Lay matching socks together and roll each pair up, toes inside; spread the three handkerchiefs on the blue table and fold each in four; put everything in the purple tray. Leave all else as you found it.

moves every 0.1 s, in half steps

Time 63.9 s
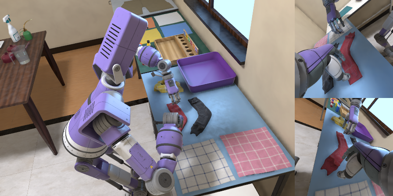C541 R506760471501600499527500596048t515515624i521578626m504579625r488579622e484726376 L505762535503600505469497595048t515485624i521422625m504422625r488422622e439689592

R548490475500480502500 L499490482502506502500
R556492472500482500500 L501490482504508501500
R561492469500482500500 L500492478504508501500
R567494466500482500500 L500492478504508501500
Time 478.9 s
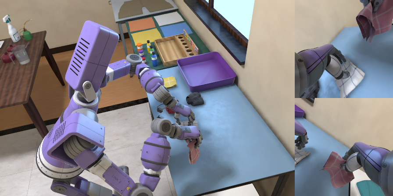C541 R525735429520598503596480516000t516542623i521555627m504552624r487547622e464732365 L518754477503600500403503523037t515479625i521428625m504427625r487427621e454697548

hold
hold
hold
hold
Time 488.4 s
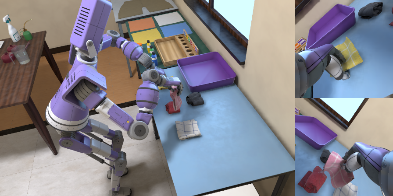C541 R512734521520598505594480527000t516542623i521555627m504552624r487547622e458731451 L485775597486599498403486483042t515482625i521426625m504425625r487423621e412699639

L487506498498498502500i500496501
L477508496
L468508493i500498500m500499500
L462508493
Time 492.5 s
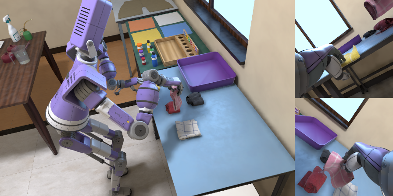C541 R512734521520598505594480527000t516542623i521555627m504552624r487547622e458731451 L454780591563577513425564485045t515483625i521423626m504423626r487422621e386713638

L498510498502500487500t500499500i500501500m500501500r500501500
L500510500501500494500
L500510500501500494500
hold
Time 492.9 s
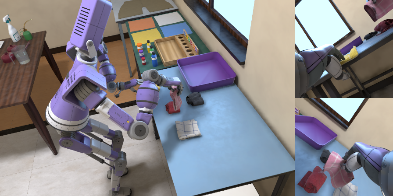C541 R512734521520598505594480527000t516542623i521555627m504552624r487547622e458731451 L454782591567573513428568486044t515482625i521423626m504423626r487423621e386716637

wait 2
Lm501502499
L502504500502500500500t500498500i500502500r500505500
L504502501501502496500t501494499i500504499r500506500
L506500501501502494500t500498500i500503500m500502500r500501500
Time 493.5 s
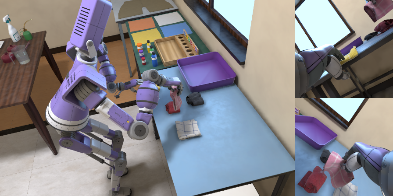C541 R512734521520598505594480527000t516542623i521555627m504552624r487547622e458731451 L455782591569571514430570486042t515481624i521424626m504424625r487427621e386717636

L508500501503500491500t500496500i500506500m500504500r500503500
L508500501503500491500t500497500m500504500r500504500
L508498501502500489500t500496500i500506500m500504500
L509498503t500496500i500506500m500504500r500504500
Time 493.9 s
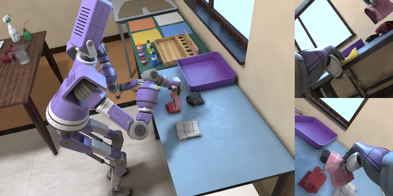C541 R512734521520598505594480527000t516542623i521555627m504552624r487547622e458731451 L457781591574566514435575488033t515476624i521429626m504428625r487430621e387719635

L506498501t500496500i500506500m500504500r500504500
L504496501t500496500i500507500m500504500r500504500
L504496501t500496500m500504500r500504500
L504496501t500496500i500507499m500504500r500504500
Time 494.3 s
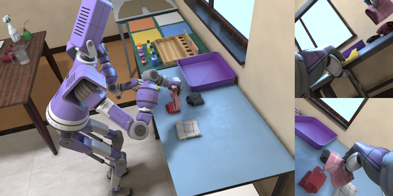C541 R512734521520598505594480527000t516542623i521555627m504552624r487547622e458731451 L458780592574565515436576488023t515472624i521434626m504433625r487435621e387719635

L504498501t500496500m500504500r500504500
L504496501499502504500t500496500i500505499m500504500r500504500
L502494502499502508500t500496500m500504500
L502494502498500511500t500496500i500505500m500504500r501503500
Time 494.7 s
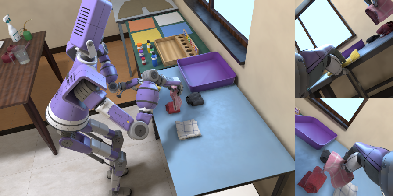C541 R512734521520598505594480527000t516542623i521555627m504552624r487547622e458731451 L458779592573567514434574488014t515467624i521439625m504438625r487440621e387717636

L502494500498500513500m500504500
L502492500498500511500t500497500i500504500m500504500r500503500
L502490500499500508500t500498499i500503499m499500500r500505500
L502490500499500506500t500493498i500505498m500501499r500505500
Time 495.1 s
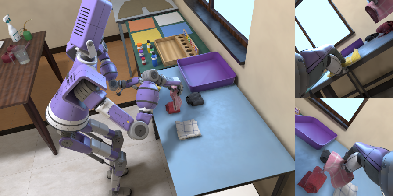C541 R512734521520598505594480527000t516542623i521555627m504552624r487547622e458731451 L458778592567573513428569487007t516464624i521442626m504442625r487443621e386714638

L502490500499500504500t500490497i500506498m500502499r500504500
L502492502499500504500
L502492502499500504500t500496499i500503500m500501500
L502494500499500504500t500496499i500503499m500501500
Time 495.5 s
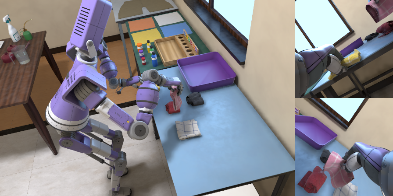C541 R512734521520598505594480527000t516542623i521555627m504552624r487547622e458731451 L459776592565575512426566486001t515459623i521444625m504443624r487447621e386712639

Lt501494498i500505499r500501500
Lt501493498m500502500
hold
Li499505498r500501500
Rt500508497 L502498500m500502499r500502500
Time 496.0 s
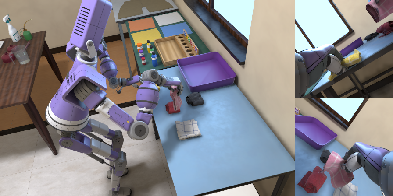C541 R512734521520598505594480527000t516542623i521555627m504552624r487547622e458731451 L459776592564576512425565486000t515459624i521445625m504443625r487447622e386711639

Ri499488496 L504492501500500502500t500494498
L509480503499500504500t500495499i500504499
Rt500509497 L513468504499500506500
L519460503497500509500t501493498i500505498
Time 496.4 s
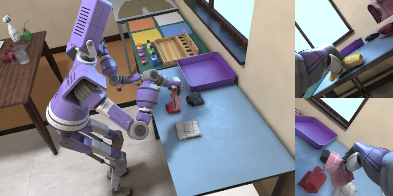C541 R512734521520598505594480527000t516542623i521555627m504552624r487547622e458731451 L460772592562578512424563486000t515460624i521445626m504444625r487449622e386709640

L525456504498500511500t501492497i499506498m500502499
R502498502500502498500 L527456503498500511500t501491496i499507497m500503499
R502496502 L529456505498500511500t501490496
R503494504502502498500 L531458505498502511500
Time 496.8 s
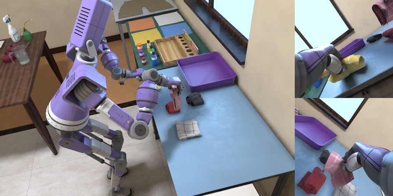C541 R513734521520598505594479526000t516542623i521555627m504552624r487547622e458731451 L466762593555583510419556485000t515460623i521445625m504444625r487449622e386702642

R505494503 L533458502498502511500t501490497
R505494503 L533458502498502511500e514472508
R504494501500502498500 L533460502498502511500
R505494503502502498500 L535460502500502510500
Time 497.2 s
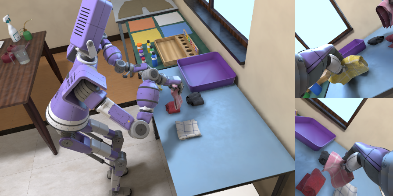C541 R514733522521598505594478525000t516542623i521555627m504552624r487547622e459731452 L472755594549587508415550485000t515459624i521445625m504444625r487449622e388697644

R505492503502504498500 L535462500500500510500
R507492503502504498500 L535462500499500508500
R509492503499504496500 L535464500497500509500
R509492503499504496500 L536462500497502509500
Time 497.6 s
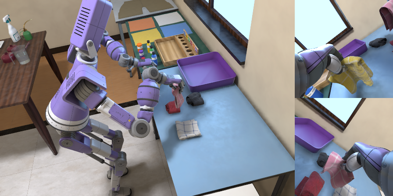C541 R515731522524597505594475522000t516542623i521555627m504552624r487547622e460731454 L480747594543590507411543485000t515459624i521445625m504444625r487449622e391695644

R509490503502504498500 L538464497499502508500
R511490502502504498500 L538464495499502508500
R511490504 L538466495499500508500
R511492504499504496500 L538468495497500509500
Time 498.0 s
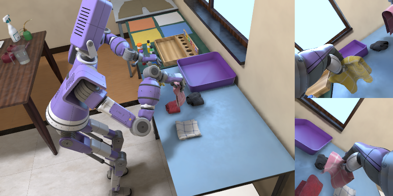C541 R517729523526597505594474520000t516542623i521555627m504552624r487547622e461730455 L487740593537593506409538486000t515459624i521445625m504444625r487449622e397693644

R509492505 L537468493499500508500
R509492503502504498500 L539468491499502506500
R511492502502504498500 L539472489
R511494502500506498500 L539474491500502502500e537490491
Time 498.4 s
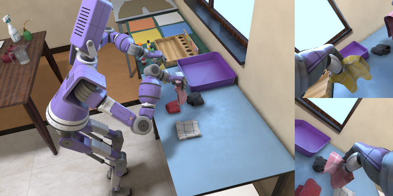C541 R520727524528596505594472517000t516542623i521555627m504552624r487547622e462730457 L495734591534594505407534486000t515459624i521445625m504444625r487449622e405693643

R509494505500504498500 L539474489500502502500
R509492505502504498500 L541474489498502502500
R511494502502504498500 L540476487498502502500
R511494502499504496500 L542476484500502502500
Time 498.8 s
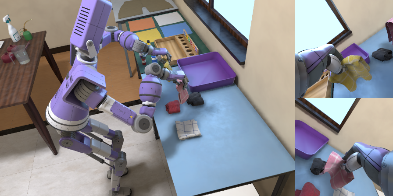C541 R522726524529595505595470513000t516542623i521555627m504552624r487547622e463729459 L504728589532595504406532488000t515459624i521445625m504444625r487449622e413691640

R509494503500504498500 L542478482500502502500
R509496503500504498500 L536482485
R506496501 L523488492500502500500
R502498502 L513494496
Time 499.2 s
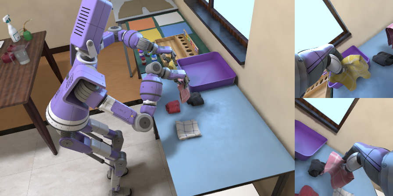C541 R523725525531595504594469512000t516542623i521555627m504552624r487547622e464728460 L510725586531595504406531489000t515459624i521445625m504444625r487449622e420691637

hold
hold
hold
hold
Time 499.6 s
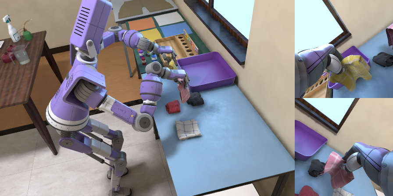C541 R523725525531595504594469512000t516542623i521555627m504552624r487547622e464728460 L510725586531595504406531489000t515459624i521445625m504444625r487449622e420691637

hold
hold
hold
hold
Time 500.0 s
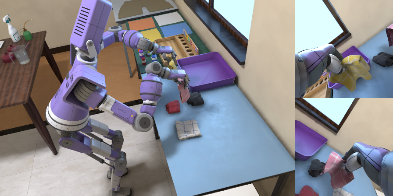C541 R523725525531595504594469512000t516542623i521555627m504552624r487547622e464728460 L510725586531595504406531489000t515459624i521445625m504444625r487449622e420691637

hold
hold
hold
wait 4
B501500500
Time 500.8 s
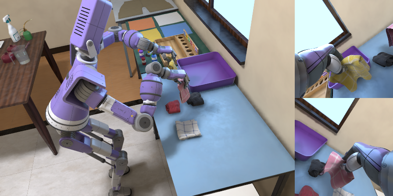C541 R523725525531595504594469512000t516542623i521555627m504552624r487547622e464728460 L510725586531595504406531489000t515459624i521445625m504444625r487449622e420691637

B507504502
B518510506
B532517510
B544523513
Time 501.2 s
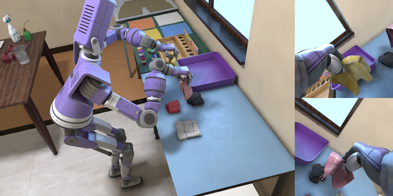C541 R530725534531595504594469513000t516542623i521555627m504552624r487547622e471728466 L516725595531595505406532487000t515459624i521445625m504444625r487449622e424691643

R507504505 B551527515
B555529516
B555530517
B550527515
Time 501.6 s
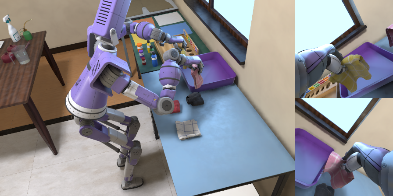C541 R549725558530595505594469518000t516542623i521555627m504552624r487547622e492728486 L532725618531595506407531483000t515459624i521445625m504444625r487449622e437691660

B543523513
B532517510
B519510506
hold
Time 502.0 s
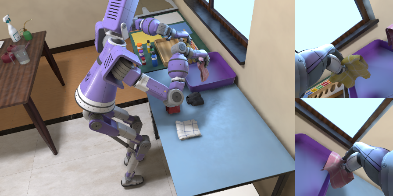C541 R559726571530595506593469520000t516542623i521555627m504552624r487547622e505728501 L541726631530595506407531480000t515459624i521445625m504444625r487449622e446691673

hold
hold
hold
hold
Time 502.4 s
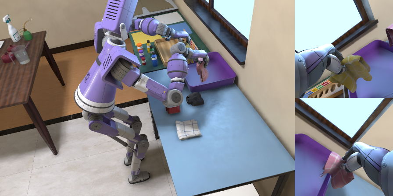C541 R558725570530595506593469520000t516542623i521555627m504552624r487547622e505728500 L540725629531595507407532481000t515459624i521445625m504444625r487449622e445691672

hold
hold
hold
hold
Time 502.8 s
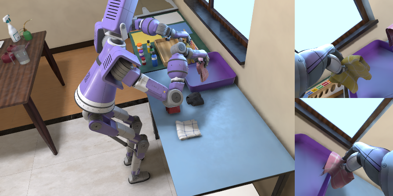C541 R558725570530595506593469520000t516542623i521555627m504552624r487547622e505728500 L540725630531595507407531481000t515459624i521445625m504444625r487449622e446691672

hold
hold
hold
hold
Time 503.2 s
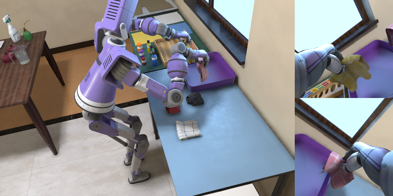C541 R558725570530595506593469520000t516542623i521555627m504552624r487547622e505728500 L540725630531595507407531481000t515459624i521445625m504444625r487449622e446691673

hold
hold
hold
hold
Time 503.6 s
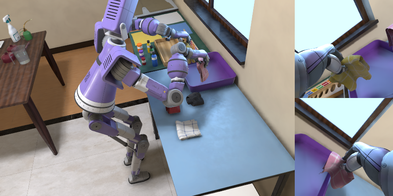C541 R558725570530595506593469520000t516542623i521555627m504552624r487547622e505728500 L540725630531595507407531481000t515459624i521445625m504444625r487449622e446691673

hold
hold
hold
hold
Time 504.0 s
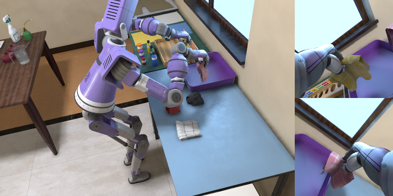C541 R558725570530595506593469520000t516542623i521555627m504552624r487547622e505728500 L540725630531595507407531481000t515459624i521445625m504444625r487449622e446691673

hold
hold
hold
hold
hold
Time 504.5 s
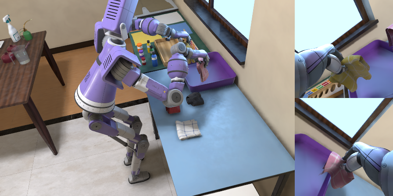C541 R558725570530595506593469520000t516542623i521555627m504552624r487547622e505728500 L540725630531595507407531481000t515459624i521445625m504444625r487449622e446691673

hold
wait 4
L504502501
L510504500
L518508501500500498500
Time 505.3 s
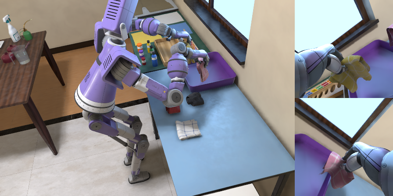C541 R558725570530595506593469520000t516542623i521555627m504552624r487547622e505728500 L541726630531595507407532480000t515459624i521445625m504444625r487449622e446691672

L527510501501500496500
L531514503501500496500
L533514502501500496500
L533516502501500496500
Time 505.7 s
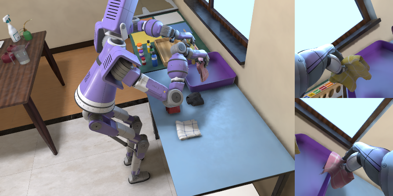C541 R558725570530595506593469520000t516542623i521555627m504552624r487547622e505728500 L548728630534594507408534481000t515459624i521445625m504444625r487449622e449694670

L533514504501500494500
L531514503
L533514504499500496500
L533516502501500496500
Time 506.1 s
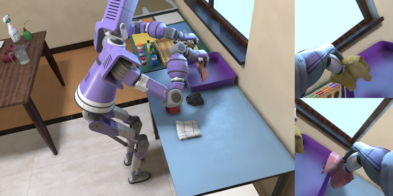C541 R558725570530595506593469520000t516542623i521555627m504552624r487547622e505728500 L555731631536593508409537481000t515459624i521445625m504444625r487449622e453696668

L531516505501500494500
L531514503e516506489
L531514505501500496500e516504489
L533514502501500496500e518506487
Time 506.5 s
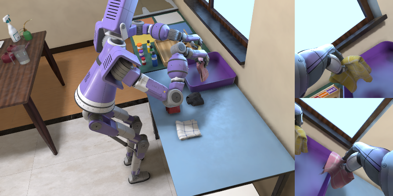C541 R558725570530595506593469520000t516542623i521555627m504552624r487547622e505728500 L561734632539592508410540481000t515459624i521445625m504444625r487449622e457698666

L531518503501500496500
L531518505501500494500
L531518505
L529518503501500496500
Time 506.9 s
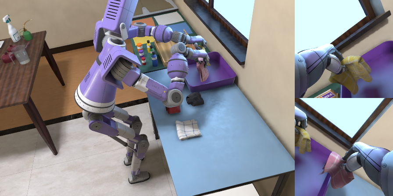C541 R558725570530595506593469520000t516542623i521555627m504552624r487547622e505728500 L568738633542590509412543482000t515459624i521445625m504444625r487449622e460701662

L529518503501500496500
L531518505501500494500
L532516507
L531518505501500496500
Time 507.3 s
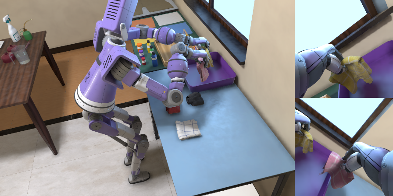C541 R558725570530595506593469520000t516542623i521555627m504552624r487547622e505728500 L575742634545589509413546482000t515459624i521445625m504444625r487449622e463703659

L531518505501500496500
L531516503501500496500
L531514505499500496500
L532514507499500496500e519502480
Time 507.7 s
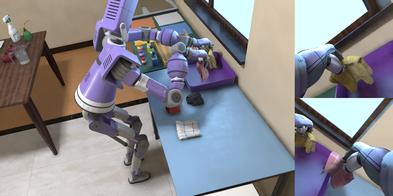C541 R558725570530595506593469520000t516542623i521555627m504552624r487547622e505728500 L581745635547588509414548482000t515459624i521445625m504444625r487449622e467706654

L532514507501500496500e521502480
L532512507
L529512505500500498500
L523508504
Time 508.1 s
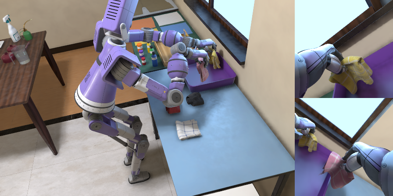C541 R558725570530595506593469520000t516542623i521555627m504552624r487547622e505728500 L588748636549587510415550482000t515459624i521445625m504444625r487449622e472706650

L513506504
L506502501
hold
hold
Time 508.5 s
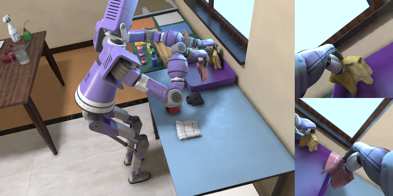C541 R558725570530595506593469520000t516542623i521555627m504552624r487547622e505728500 L589748637549587510415550482000t515459624i521445625m504444625r487449622e473706648

hold
hold
hold
hold
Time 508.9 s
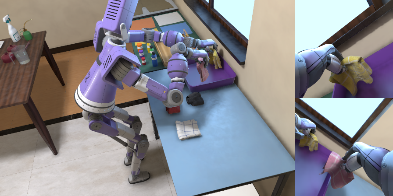C541 R558725570530595506593469520000t516542623i521555627m504552624r487547622e505728500 L589748636549587510415550482000t515459624i521445625m504444625r487449622e473706648

L496502501
L492502499
L485504497502500500500
L479506496
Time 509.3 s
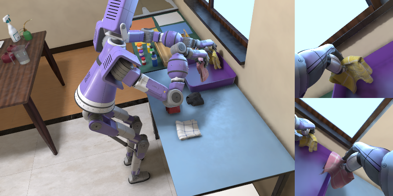C541 R558725570530595506593469520000t516542623i521555627m504552624r487547622e505728500 L587749636549587511415550483000t515459624i521445625m504444625r487449622e472707649

L475510494
L475510496
L477514496
L477516496
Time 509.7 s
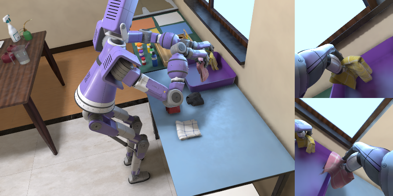C541 R558725570530595506593469520000t516542623i521555627m504552624r487547622e505728500 L582751635549587511415550483000t515459624i521445625m504444625r487449622e468709652

L477520496
L479518496
L481520495
L481520497e487508504
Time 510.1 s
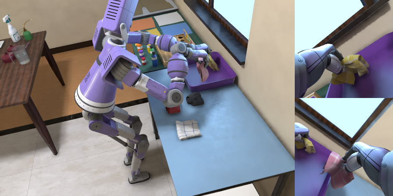C541 R558725570530595506593469520000t516542623i521555627m504552624r487547622e505728500 L578755634549587511415550483000t515459624i521445625m504444625r487449622e465712653

L481522495e487508504
L481522495e487510504
L483524497e488514502
L485522497e488514500
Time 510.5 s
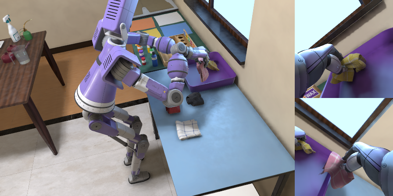C541 R558725570530595506593469520000t516542623i521555627m504552624r487547622e505728500 L574760634549587511415550483000t515459624i521445625m504444625r487449622e462714654

L485524497e490512500
L486526499
L487526498500500502500
L489522498
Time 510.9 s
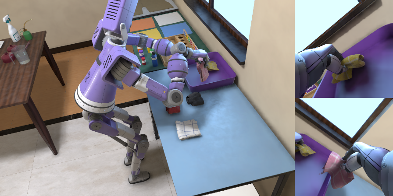C541 R558725570530595506593469520000t516542623i521555627m504552624r487547622e505728500 L571764633549587511415550483000t515459624i521445625m504444625r487449622e460717654

L494518499
L496512501
hold
hold
hold
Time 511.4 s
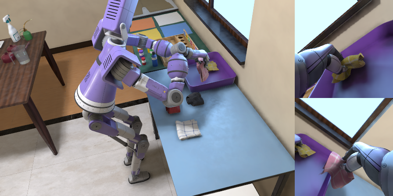C541 R558725570530595506593469520000t516542623i521555627m504552624r487547622e505728500 L570767633548587511415549483000t515459624i521445625m504444625r487449622e459718653

L502494500
L504488499
L509478503498498500500
L511470504
